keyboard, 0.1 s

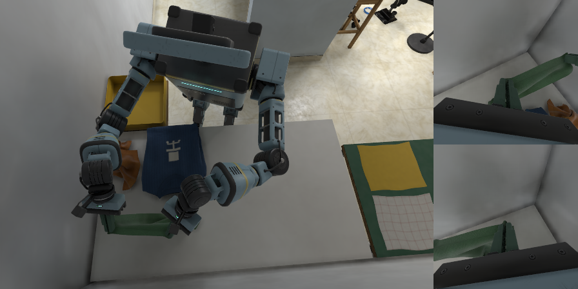R -345 749 -9, -3 69 -72, -100 2 7, 4. L -144 750 -25, -44 72 -54, -79 -2 62, 4. Base. Camera 1114, 1 94 35, 100 -1 0

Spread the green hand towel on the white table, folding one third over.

R> r9 x4 L> r9 x1
